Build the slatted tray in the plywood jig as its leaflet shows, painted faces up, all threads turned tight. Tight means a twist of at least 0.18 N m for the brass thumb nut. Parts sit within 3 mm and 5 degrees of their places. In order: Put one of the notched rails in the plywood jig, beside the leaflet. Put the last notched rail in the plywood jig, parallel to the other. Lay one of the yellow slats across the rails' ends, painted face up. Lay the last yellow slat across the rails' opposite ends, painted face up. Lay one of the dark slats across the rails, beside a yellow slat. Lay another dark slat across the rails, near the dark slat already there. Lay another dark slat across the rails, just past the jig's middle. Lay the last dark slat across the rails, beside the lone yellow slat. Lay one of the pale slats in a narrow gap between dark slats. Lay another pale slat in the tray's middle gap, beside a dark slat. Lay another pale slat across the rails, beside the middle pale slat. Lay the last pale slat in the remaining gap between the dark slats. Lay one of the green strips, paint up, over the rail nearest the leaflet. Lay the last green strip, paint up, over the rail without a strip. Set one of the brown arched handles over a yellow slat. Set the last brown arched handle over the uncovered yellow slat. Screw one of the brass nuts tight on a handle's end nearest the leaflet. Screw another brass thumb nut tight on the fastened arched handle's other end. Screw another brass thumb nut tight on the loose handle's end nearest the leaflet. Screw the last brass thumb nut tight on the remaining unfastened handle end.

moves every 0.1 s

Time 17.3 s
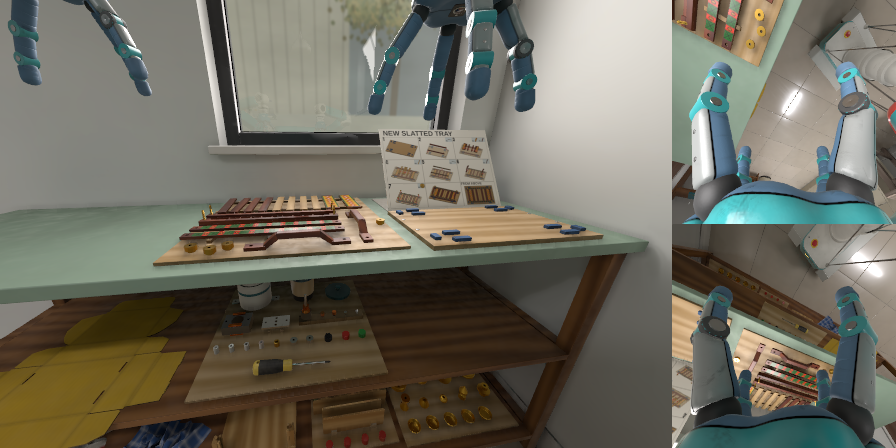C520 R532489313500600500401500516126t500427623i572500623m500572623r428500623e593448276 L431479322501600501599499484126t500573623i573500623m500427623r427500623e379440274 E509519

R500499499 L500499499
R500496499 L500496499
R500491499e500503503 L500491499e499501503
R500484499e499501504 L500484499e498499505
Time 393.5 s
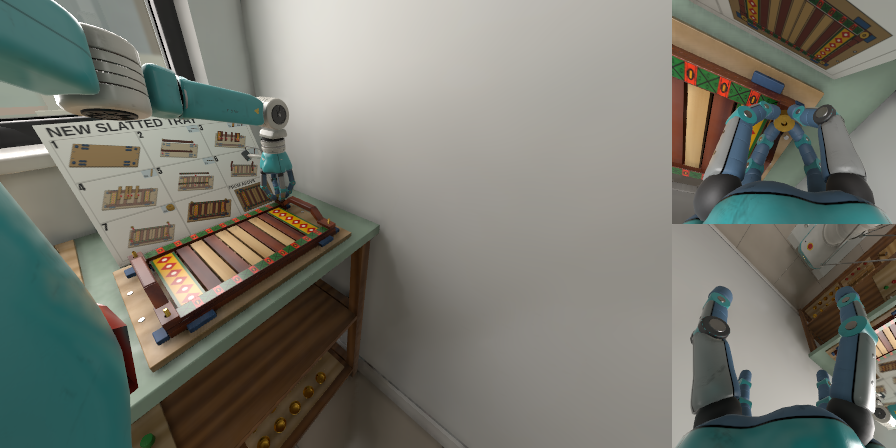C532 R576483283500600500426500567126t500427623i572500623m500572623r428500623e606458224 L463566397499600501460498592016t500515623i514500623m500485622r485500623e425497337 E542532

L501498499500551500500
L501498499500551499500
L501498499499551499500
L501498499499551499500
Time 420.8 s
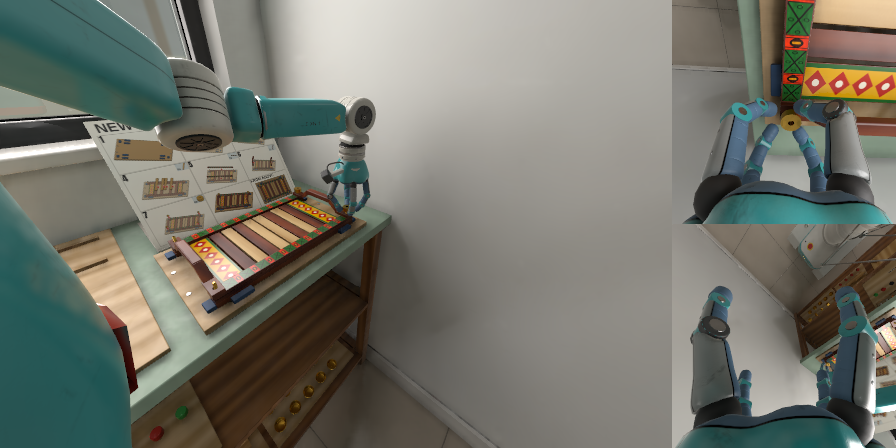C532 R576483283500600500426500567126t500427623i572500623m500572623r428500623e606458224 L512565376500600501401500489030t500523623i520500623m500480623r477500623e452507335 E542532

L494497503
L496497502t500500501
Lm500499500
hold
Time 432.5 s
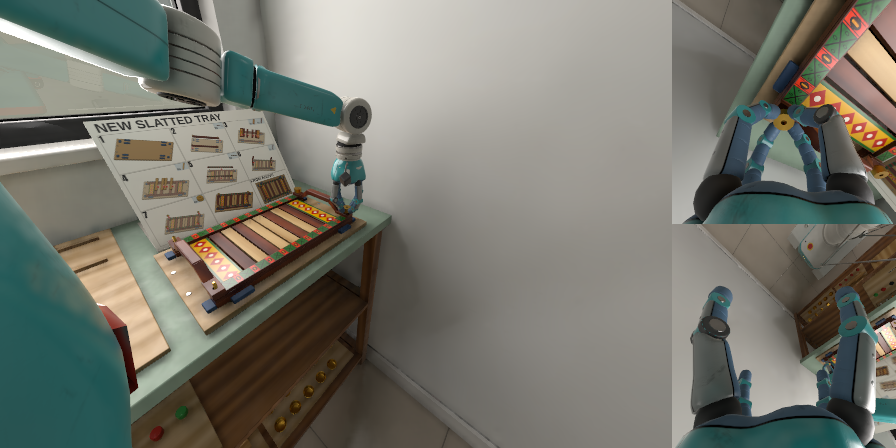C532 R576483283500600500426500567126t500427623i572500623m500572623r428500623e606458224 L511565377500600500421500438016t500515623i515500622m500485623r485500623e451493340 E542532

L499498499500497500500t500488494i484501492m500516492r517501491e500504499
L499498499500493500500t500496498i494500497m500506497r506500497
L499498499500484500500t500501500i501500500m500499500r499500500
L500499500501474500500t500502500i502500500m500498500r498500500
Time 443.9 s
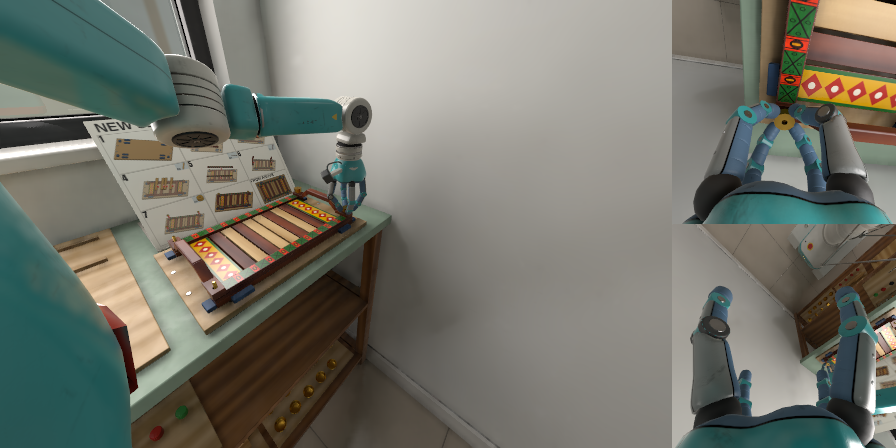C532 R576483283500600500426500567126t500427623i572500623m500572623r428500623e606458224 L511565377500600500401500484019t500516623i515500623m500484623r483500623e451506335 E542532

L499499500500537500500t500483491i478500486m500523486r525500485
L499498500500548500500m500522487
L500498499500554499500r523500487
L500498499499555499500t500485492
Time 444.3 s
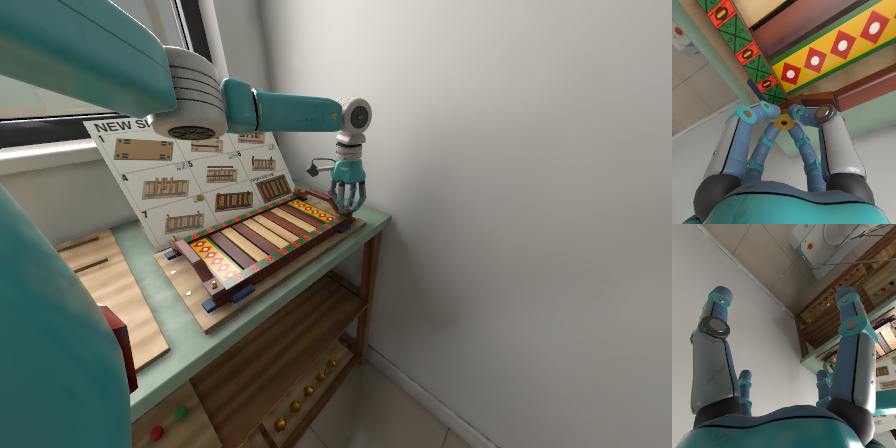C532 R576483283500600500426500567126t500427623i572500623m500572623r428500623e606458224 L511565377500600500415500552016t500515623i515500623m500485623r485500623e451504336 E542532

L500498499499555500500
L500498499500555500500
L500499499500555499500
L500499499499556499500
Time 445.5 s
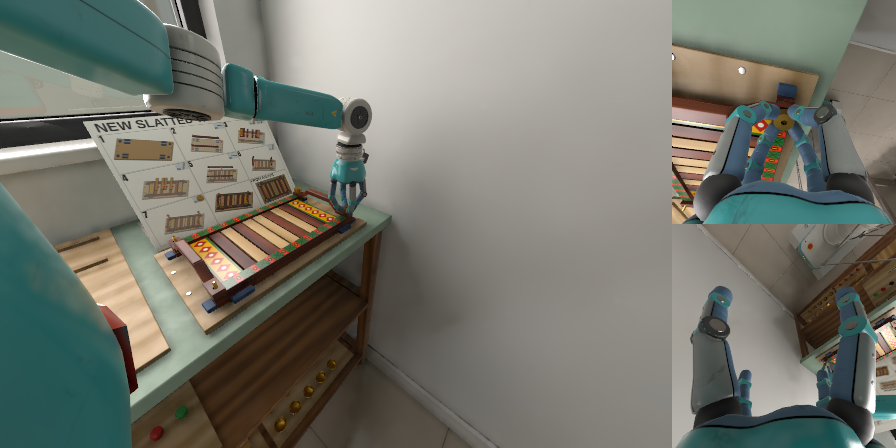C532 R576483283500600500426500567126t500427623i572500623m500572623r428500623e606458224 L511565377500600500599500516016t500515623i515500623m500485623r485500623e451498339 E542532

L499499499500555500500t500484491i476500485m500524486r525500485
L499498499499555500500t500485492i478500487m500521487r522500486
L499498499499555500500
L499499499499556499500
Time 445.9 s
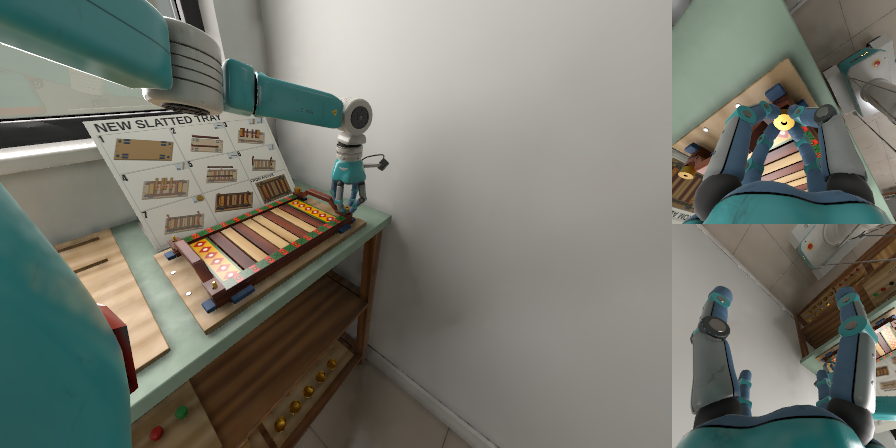C532 R576483283500600500426500567126t500427623i572500623m500572623r428500623e606458224 L511565377500600500579500439016t500515623i515500623m500485623r485500623e451496339 E542532

L499499499499556499500
L499498499500555500500
L499498499500555500500r522500487
L499499499499555500500
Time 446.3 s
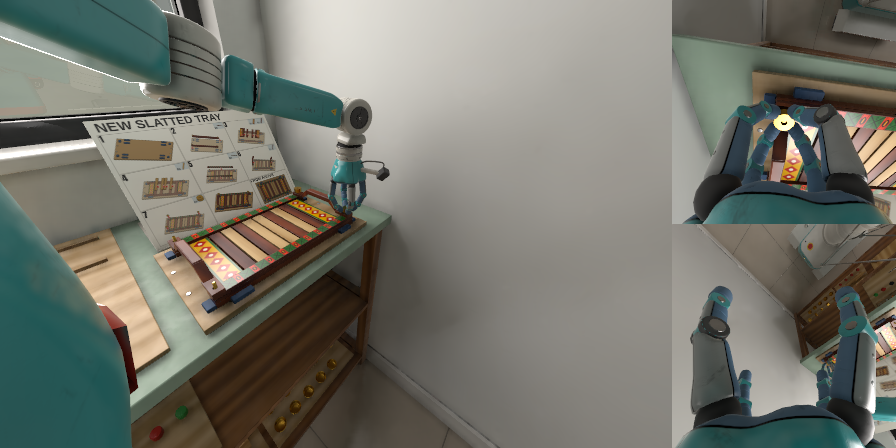C532 R576483283500600500426500567126t500427623i572500623m500572623r428500623e606458224 L511565377500600500510500400016t500515623i515500623m500485623r485500623e451494340 E542532

L499498499499555500500
L499498499500555500500e500500500
L499499499500555499500
L499499499499551499500
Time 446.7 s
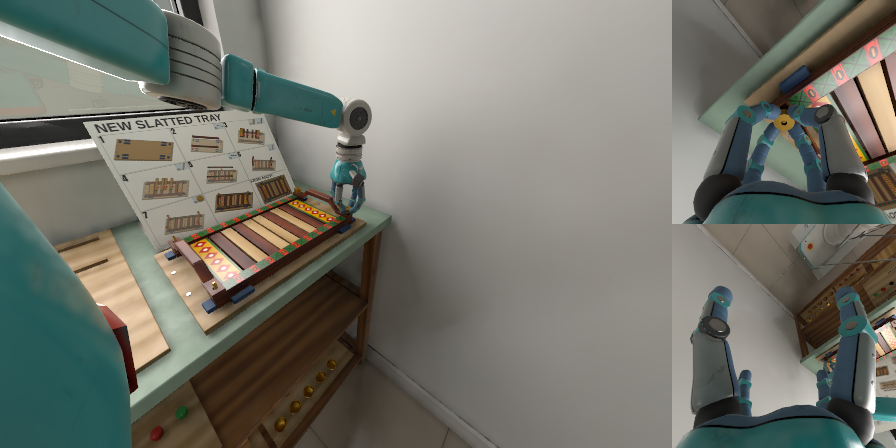C532 R576483283500600500426500567126t500427623i572500623m500572623r428500623e606458224 L511566377500600500435500424016t500515623i515500623m500485623r485500623e451494340 E542532

L499498500500533500500
hold
L499498499500502500500
hold
hold
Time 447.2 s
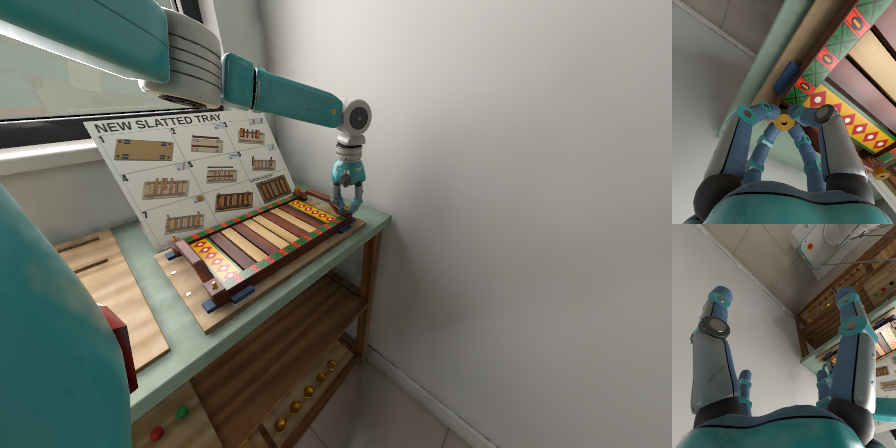C532 R576483283500600500426500567126t500427623i572500623m500572623r428500623e606458224 L511566377500600500421500438016t500515623i515500623m500485623r485500623e451494340 E542532

L499498499500497500500t500489494i483500491m500517491r517500491
L499498500500493500500t500496498i494500497m500506497r506500497
L499499500500484500500t500501500i501500500m500499500r499500500
L499498499501474500500t500502500i502500500m500498500r498500500
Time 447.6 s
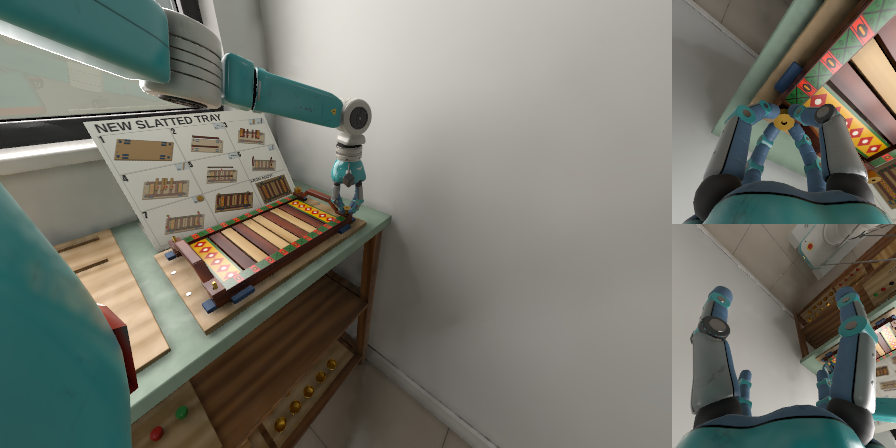C532 R576483283500600500426500567126t500427623i572500623m500572623r428500623e606458224 L511566377500600500429500429019t500516623i516500623m500484623r484500623e451494340 E542532

L499499499501460500500t500503500i503500500m500497500r497500500
L500499500500448500500t500504500i504500500m500496500r496500500
L500498500500443500500
L500498499501441501500
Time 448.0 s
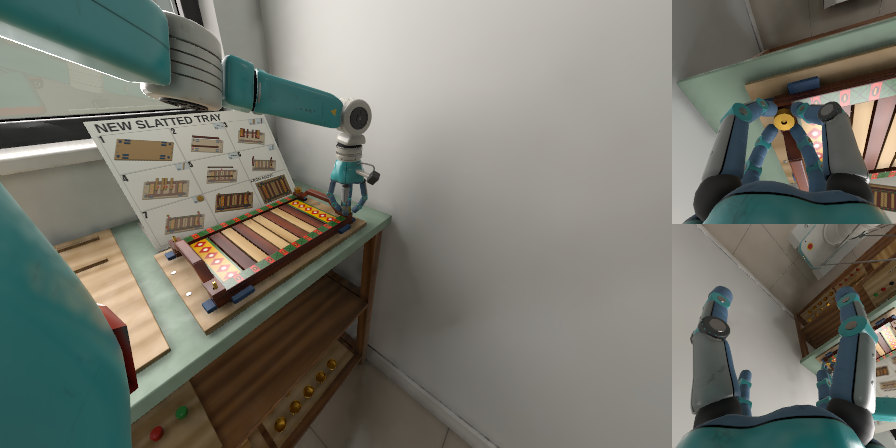C532 R576483283500600500426500567126t500427623i572500623m500572623r428500623e606458224 L511566377500600500481500402026t500520623i519500623m500480623r480500623e451494340 E542532

L499498499501441501500t500501500i502500500
L500498499501441500500t500501500
L500498499501441500500e499507498
L500498499501441500500
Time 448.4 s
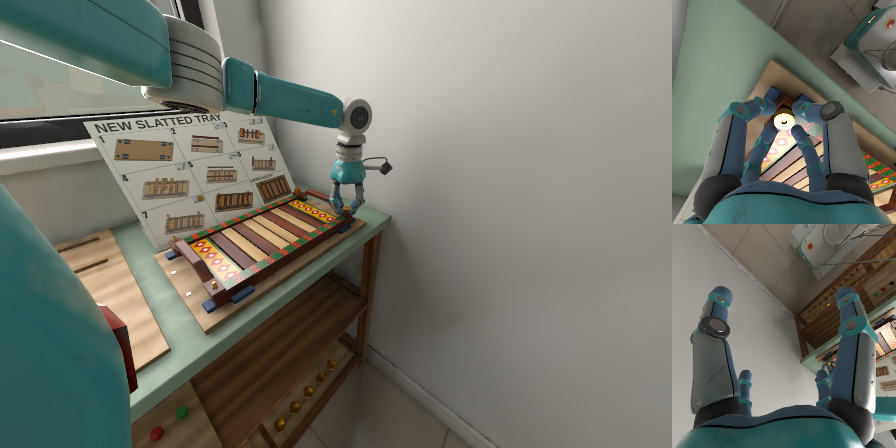C532 R576483283500600500426500567126t500427623i572500623m500572623r428500623e606458224 L511565377500600500571500429029t500521623i521500623m500479623r479500623e451496339 E542532

L499499499501442500500
L499498499501442500500
L499498499500441500500
L500499499500441500500
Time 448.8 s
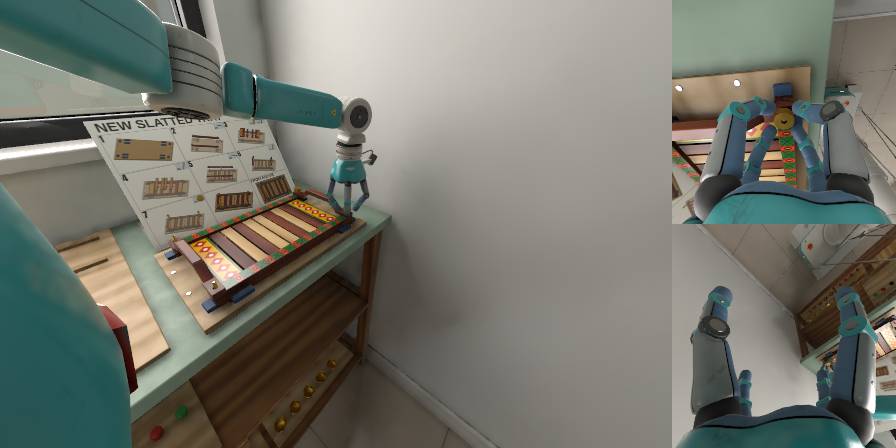C532 R576483283500600500426500567126t500427623i572500623m500572623r428500623e606458224 L511565377500600500600500497029t500521623i522500623m500479623r479500623e451497339 E542532

L500499499501441500500m500499500
L499499500501441501500
L499498500501441501500
L499498499501441500500
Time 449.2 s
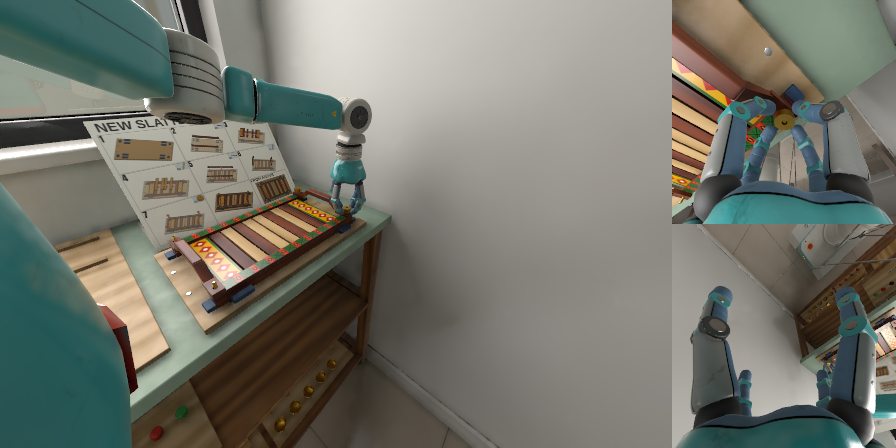C532 R576483283500600500426500567126t500427623i572500623m500572623r428500623e606458224 L511565377500600500558500581030t500521623i522500623m500478623r479500623e451499338 E542532

L500498499501441500500
L499499500500441500500
L500499499500441500500e501508496
L500499499501441500500
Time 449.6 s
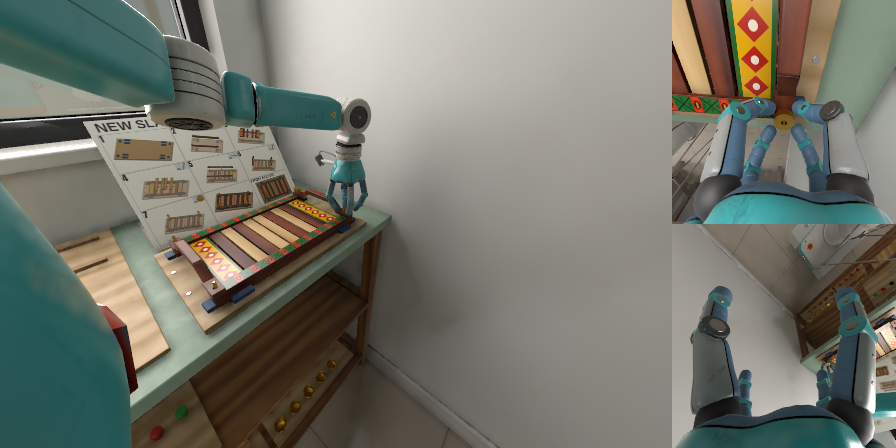C532 R576483283500600500426500567126t500427623i572500623m500572623r428500623e606458224 L511565377500600500476500597030t500521623i522500623m500478623r479500623e451501337 E542532

L500498499501441501500
L499498499500441501500
L499499499500442500500
L499499499501441500500
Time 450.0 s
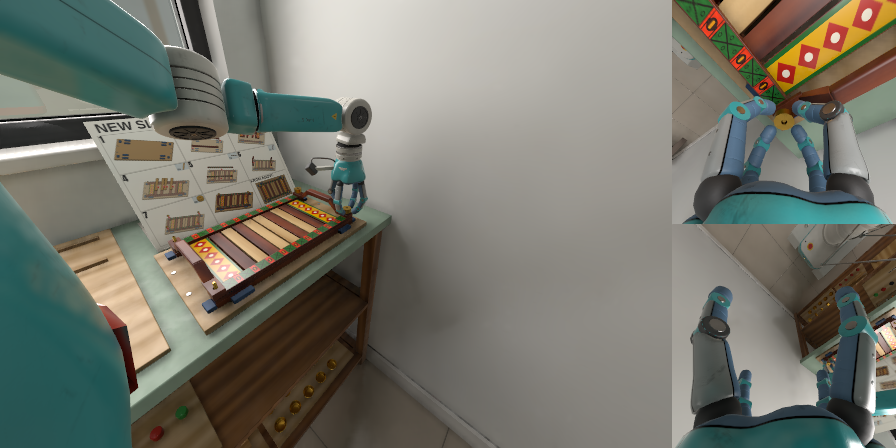C532 R576483283500600500426500567126t500427623i572500623m500572623r428500623e606458224 L511565377500600500416500554030t500521623i522500623m500478623r479500623e451504336 E542532

L499498499501441501500
L499498499501445501500
L500499500501466500500
L500499499500487499500
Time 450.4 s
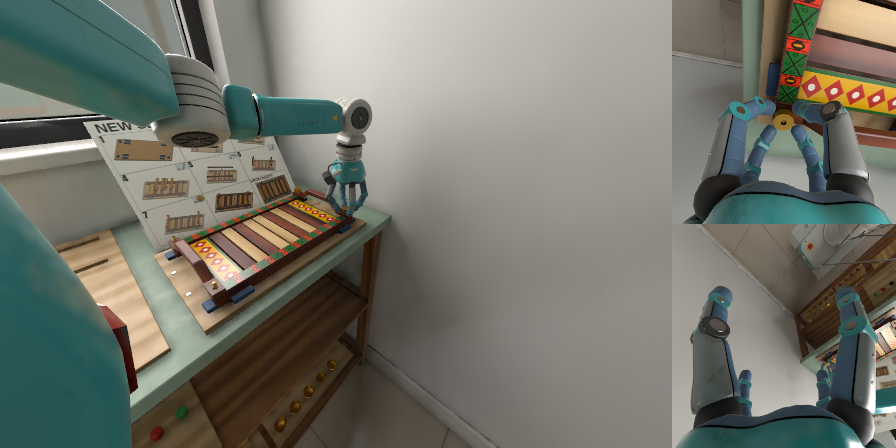C532 R576483283500600500426500567126t500427623i572500623m500572623r428500623e606458224 L511565377500600500403500474030t500521623i522500623m500478623r479500623e451506335 E542532

hold
L499498500500500500500
hold
hold
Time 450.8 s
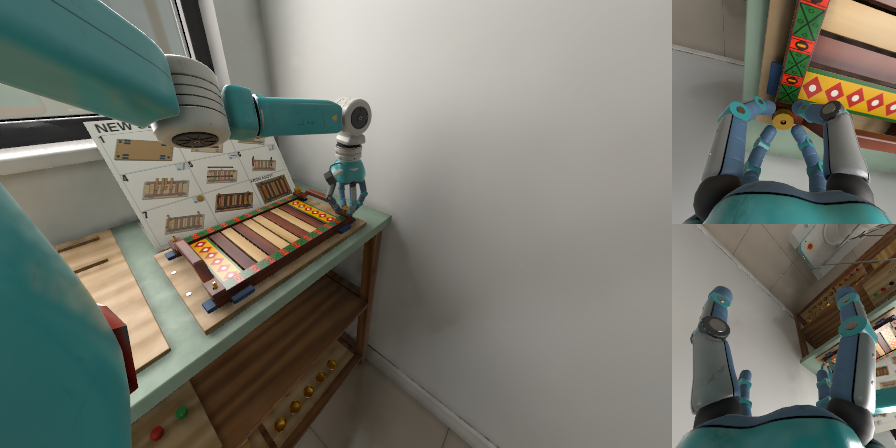C532 R576483283500600500426500567126t500427623i572500623m500572623r428500623e606458224 L511565377500600500404500472030t500521623i522500623m500478623r479500623e451506335 E542532

L500498499500501500500t500496500i496500500m500504500r505500500
L500498499500502500500t500495500i495500500m500505500r506500500
L500498499500504500500t500495500i495500500m500505500
L499499499500506500500t500495500i495500500m500505500r506500500
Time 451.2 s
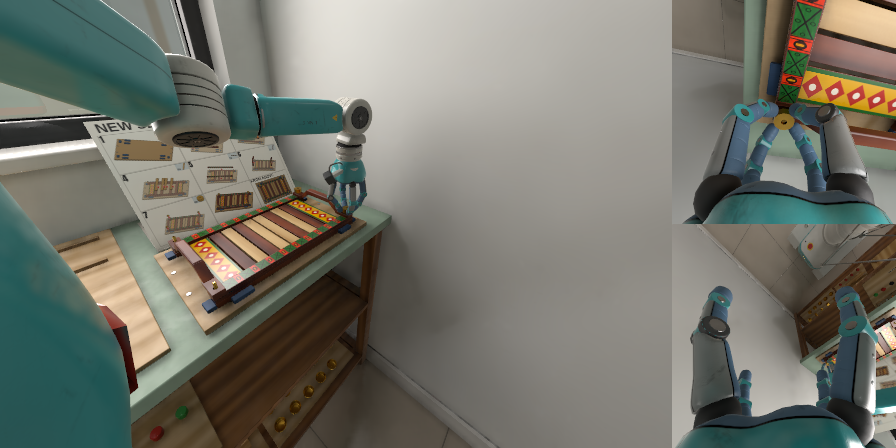C532 R576483283500600500426500567126t500427623i572500623m500572623r428500623e606458224 L511565377500600500403500476021t500517623i517500623m500482623r483500624e451506335 E542532

L499499499500513500500t500495500i495500500m500505500r501500499
L500499499500523500500t500499499i498500499m500502499r503500498
L500499499500537499500t500491495i486500493m500514493r515500492
L500499500499549499500t500483490i476500485m500524485r526500485
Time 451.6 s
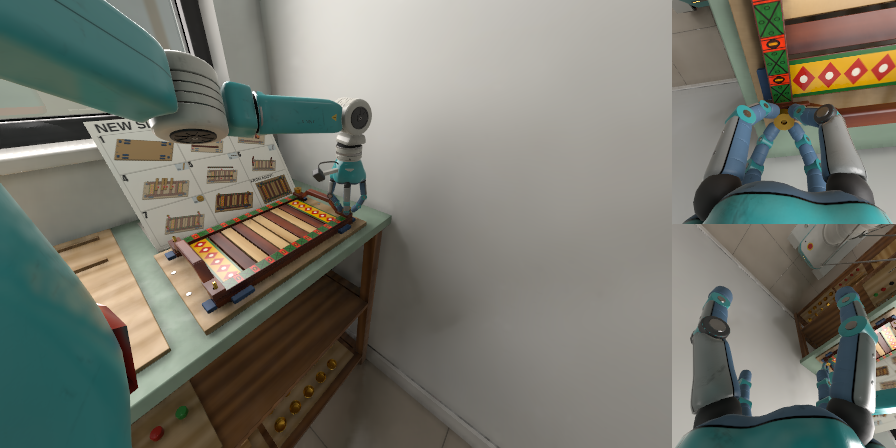C532 R576483283500600500426500567126t500427623i572500623m500572623r428500623e606458224 L511565377500600500402500518018t500515623i515500623m500484623r484500623e451505336 E542532

L499499499499554500500t500484491i478500486m500522486r524500486
L499498499500555500500m500521487
L500498499500555499500i479500487e499498501
L499498499500555499500i478500486m500522486r524500485
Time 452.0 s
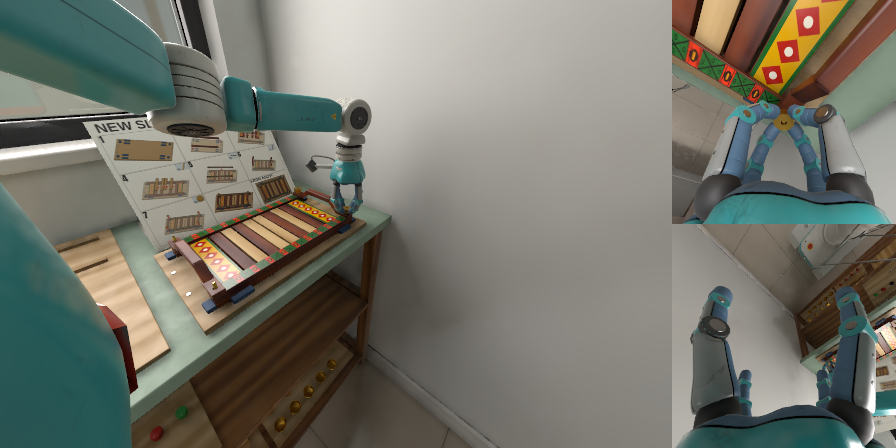C532 R576483283500600500426500567126t500427623i572500623m500572623r428500623e606458224 L511566377500600500445500583016t500515623i515500623m500485623r485500623e451503337 E542532

L499498499499555500500i479500488m500521488r523500487
L500499499499555500500
L499499499500555500500t500483490i476500485m500524485r526500484
L499498499500555499500t500485492i479500487m500521488r522500487
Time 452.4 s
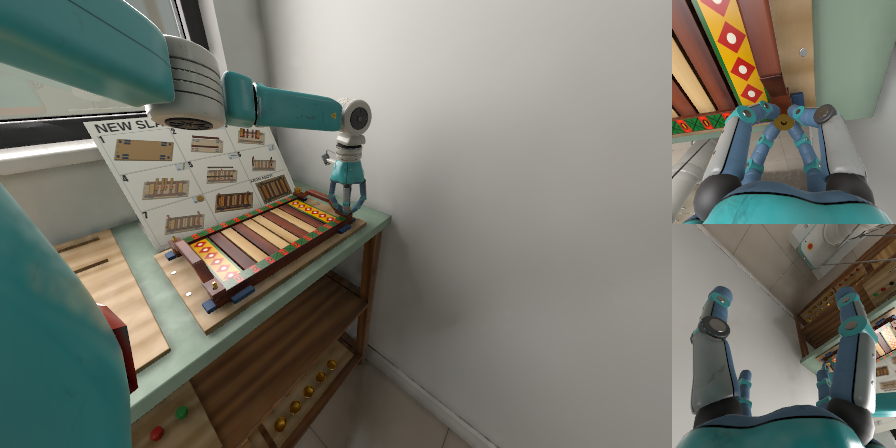C532 R576483283500600500426500567126t500427623i572500623m500572623r428500623e606458224 L511566377500600500522500597016t500515623i515500623m500485623r485500623e451501338 E542532

L499499499499555500500
L499499499499555500500t500483490i476500485m500524485r525500484
L499498499500555500500t500485491i479500487m500521487r523500486
L499498499500555499500r523500487
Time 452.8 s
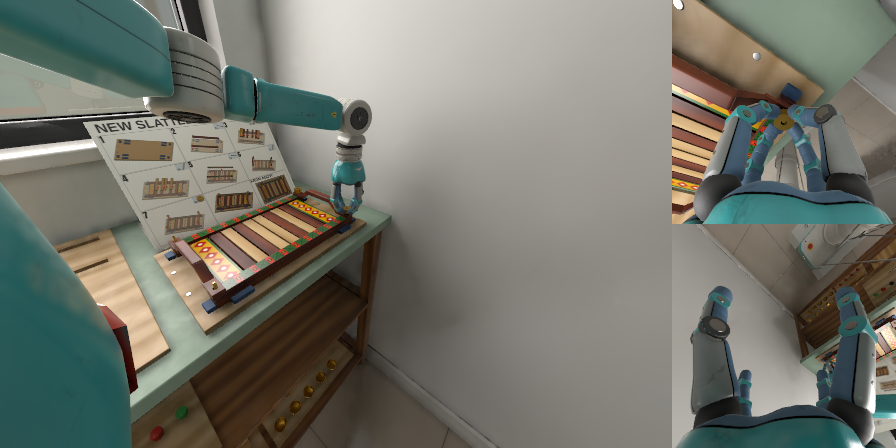C532 R576483283500600500426500567126t500427623i572500623m500572623r428500623e606458224 L511566377500600500586500551016t500515623i515500623m500485623r485500623e451498338 E542532

L499499499499555500500t500483490i476500485m500524485r525500484
L499498499499553500500t500485491i478500486m500522487r523500486
L499498499500541500500t500485492i479500488m500521488r523500487
L499498499500528500500t500484491i477500486m500522487r524500486
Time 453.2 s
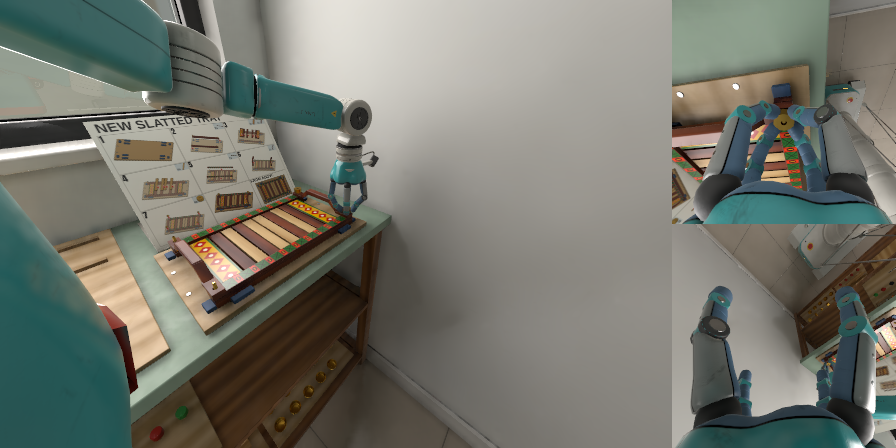C532 R576483283500600500426500567126t500427623i572500623m500572623r428500623e606458224 L511566377500600500599500487016t500515623i515500623m500485623r485500623e451497339 E542532

L499498499500522500500t500482489i475500483m500525484r527500483
L499499499500521500500t500480487i472500481m500528481r529500480
L499498499500520500500t500479487i471500480m500529480r530500479
L499498499499519500500
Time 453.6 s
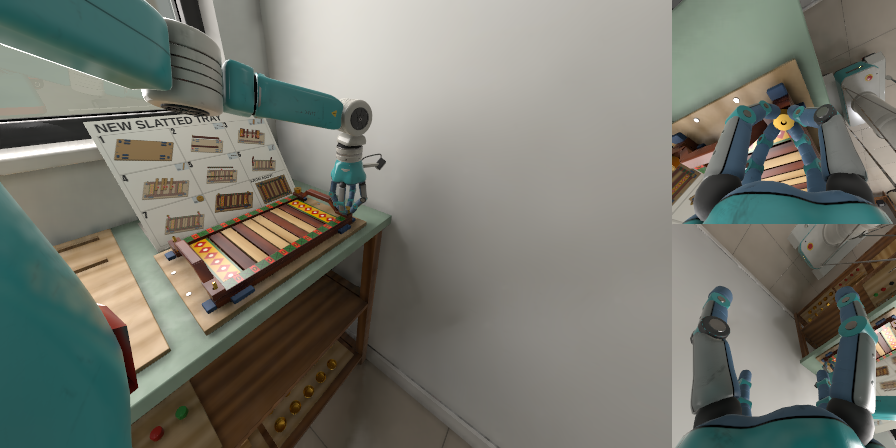C532 R576483283500600500426500567126t500427623i572500623m500572623r428500623e606458224 L511566377499600500591501458016t500514622i515500623m500485623r485500623e451496339 E542532

L499498499499515500500
L499498499500510500500
L499498499500508499500
L499498499500508499500
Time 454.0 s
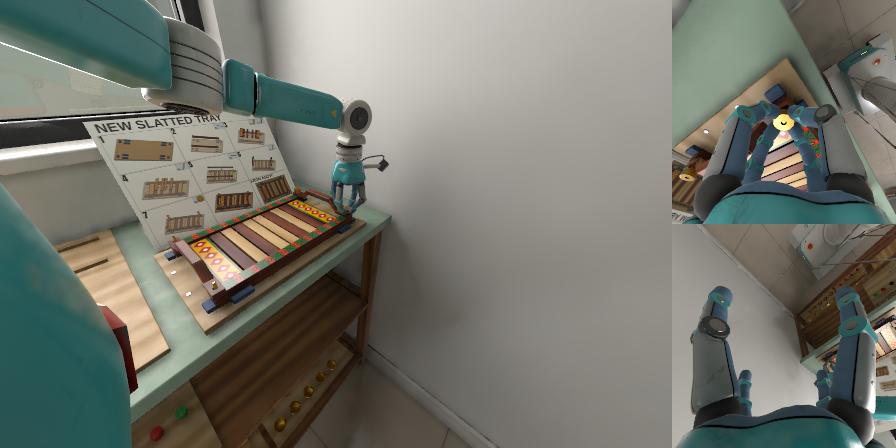C532 R576483283500600500426500567126t500427623i572500623m500572623r428500623e606458224 L511566377500600500583500445016t500514622i515500623m500485623r485500623e451496339 E542532

L499498499500507500500
L499498499500507500500
L499498499500507500500
L499498499500507500500
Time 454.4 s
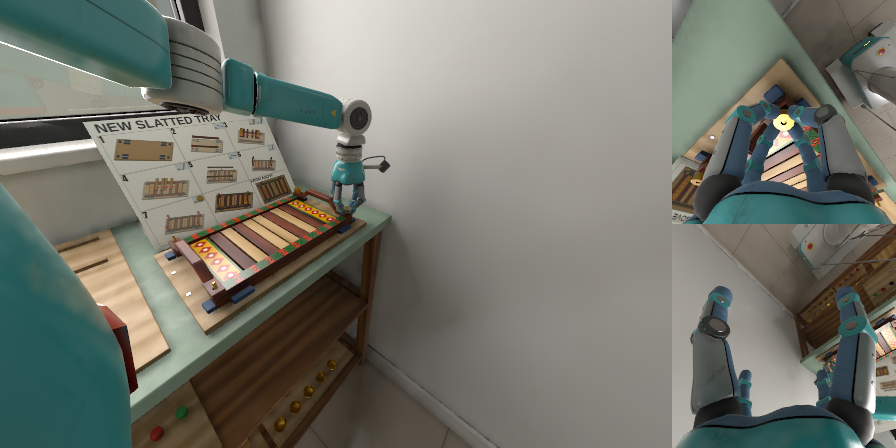C532 R576483283500600500426500567126t500427623i572500623m500572623r428500623e606458224 L511566377500600500578500437016t500514622i515500623m500485623r485500623e451496339 E542532

L499498499500508500500
L499498499500508500500e500504499
L499498499500507500500
L499499499500507500500
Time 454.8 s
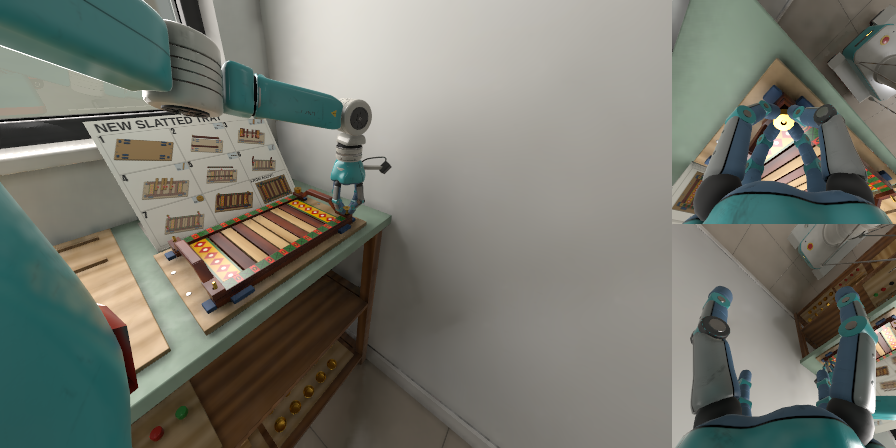C532 R576483283500600500426500567126t500427623i572500623m500572623r428500623e606458224 L511566377500600500571500430016t500514622i515500623m500485623r485500623e451497339 E542532

L499498499500498500500
hold
hold
hold
hold
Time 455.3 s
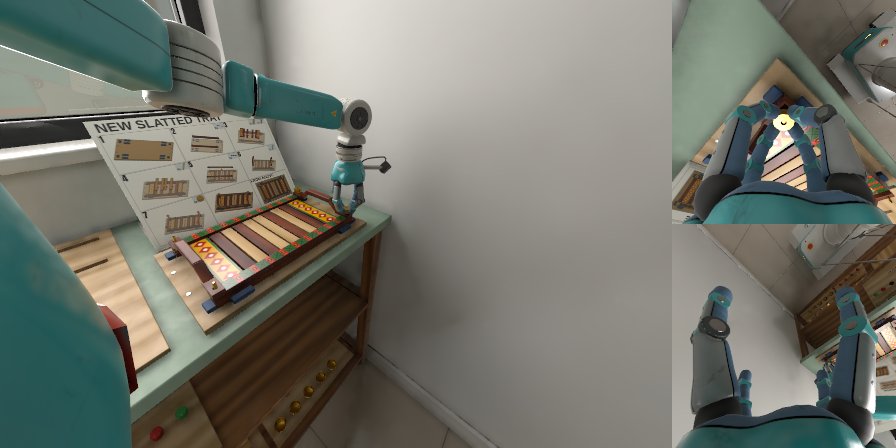C532 R576483283500600500426500567126t500427623i572500623m500572623r428500623e606458224 L511566377500600499573500432016t500514622i515500623m500485623r485500623e451497339 E542532

L499498499500505500500
L499498499500509500500
L499498499500507500500
hold
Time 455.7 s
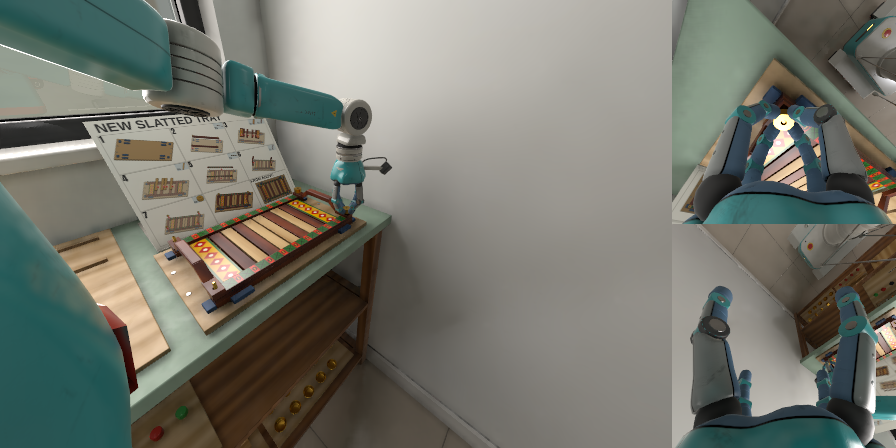C532 R576483283500600500426500567126t500427623i572500623m500572623r428500623e606458224 L511566377500600499568500427016t500514622i515500623m500485623r485500623e451496339 E542532

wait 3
Lt500489494i484500491m500516491r517500491
Lt500501500i499500500m500501500r501500500
Lt500502500i501500500m500499500r499500500
Lt500502500i502500500m500498500r498500500
Lt500503499i503500499m500497499r497500499
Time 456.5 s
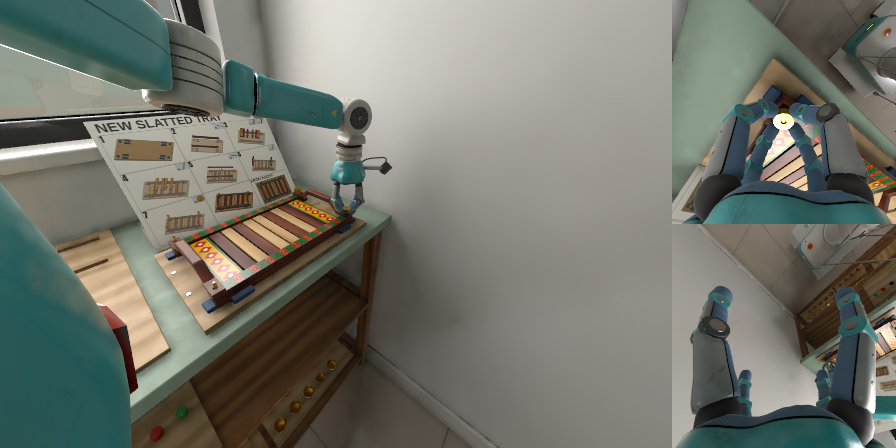C532 R576483283500600500426500567126t500427623i572500623m500572623r428500623e606458224 L511566377500600499568500426022t500518623i518500623m500482623r483500624e451496339 E542532

Lt500504500i504500500m500495500r494500500
Lt500504500i505500500r495500500
Li503500500
hold
L500497500
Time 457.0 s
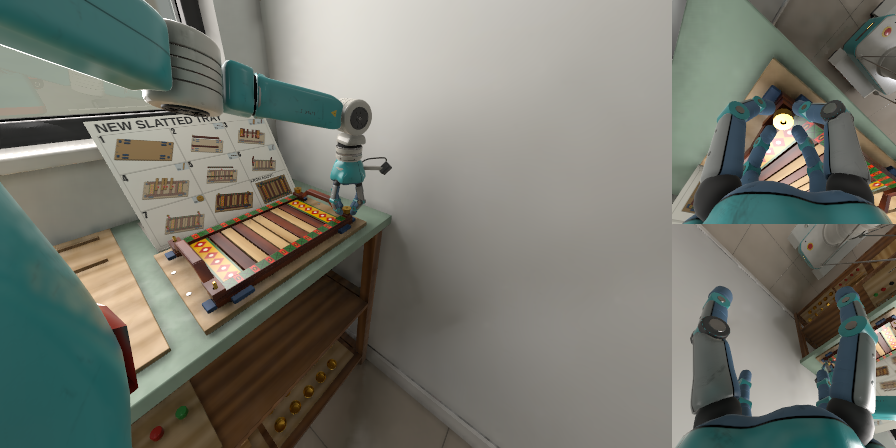C532 R576483283500600500426500567126t500427623i572500623m500572623r428500623e606458224 L511566377500600499567500426030t500522623i522500623m500478623r478500623e451496339 E542532

L500493500
L500490499501500499500
L501488497
L504487495
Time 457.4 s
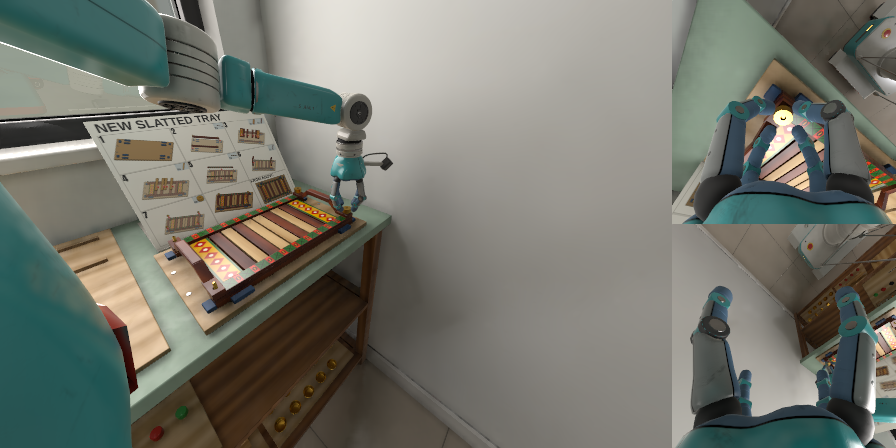C532 R576483283500600500426500567126t500427623i572500623m500572623r428500623e606458224 L511563377500600500567500426030t500522623i522500623m500478623r478500623e450495340 E542532

L507488494
L507493493
L505497494
hold
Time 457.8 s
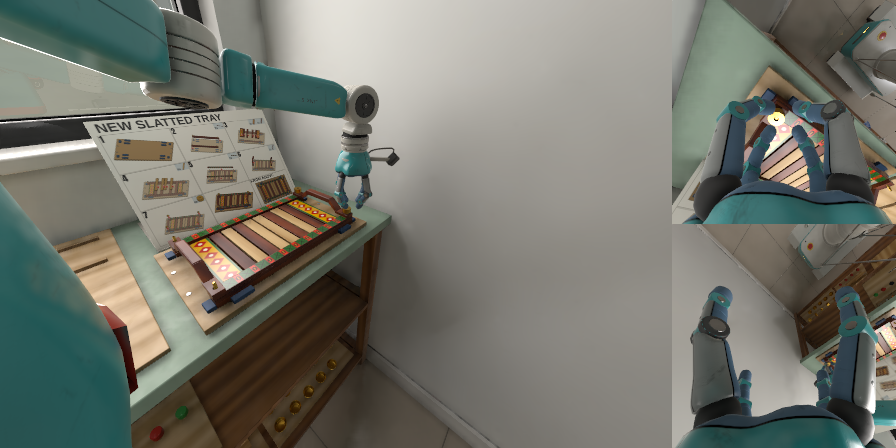C532 R576483283500600500426500567126t500427623i572500623m500572623r428500623e606458224 L514560374500600500567500426030t500522623i522500623m500478623r478500623e451494340 E542532

hold
hold
B498500500
B493500500
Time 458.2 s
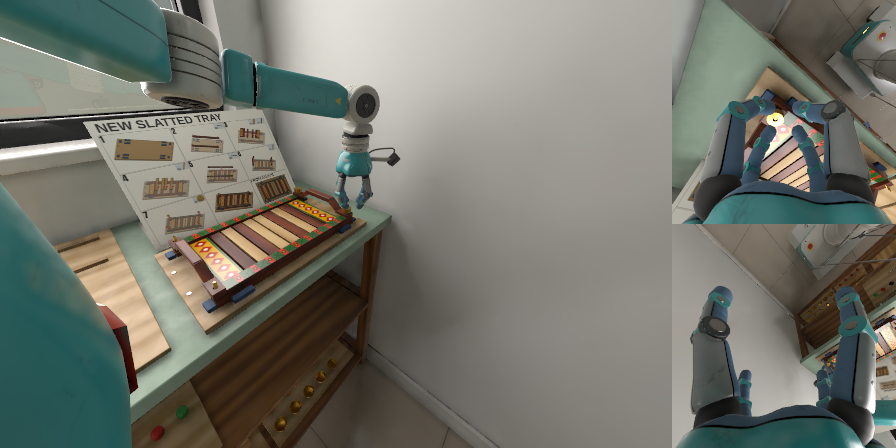C532 R576483283500600500426500567126t500427623i572500623m500572623r428500623e606458224 L514560374500600500567500426030t500522623i522500623m500478623r478500623e451494340 E542532

B486500500
B478500500
B470500500
B463500500
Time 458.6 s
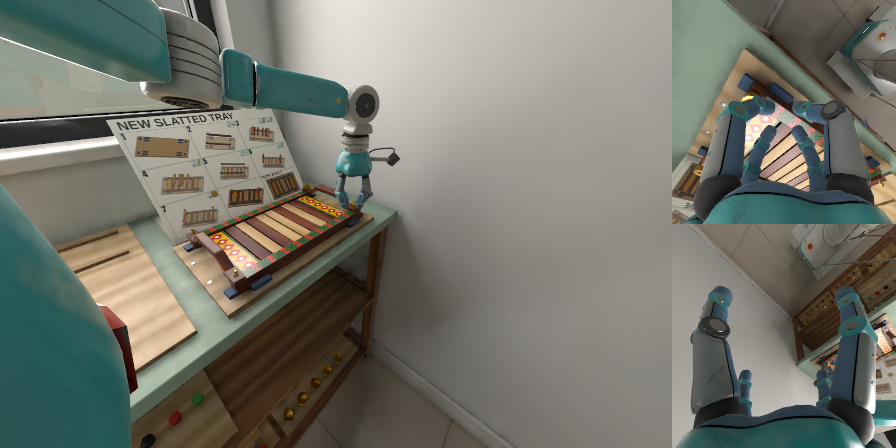C532 R576483283500600500426500567126t500427623i572500623m500572623r428500623e607458225 L514560374500600500567500426030t500522623i522500623m500478623r478500623e452494341 E542532

B456500500
B450500500
B444500500
B439500500
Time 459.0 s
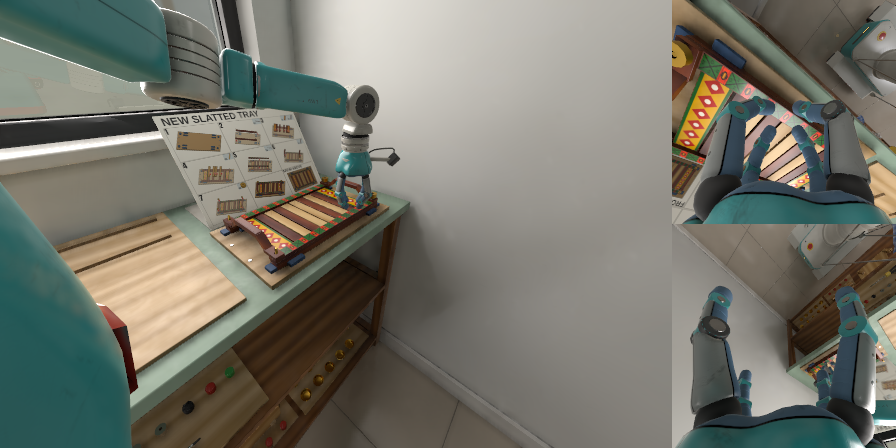C532 R576483283500600500426500567126t500427623i572500623m500572623r428500623e608458226 L514560374500600500567500426030t500522623i522500623m500478623r478500623e453494342 E542532

B435500500
B432500500
B430500500
B428500500
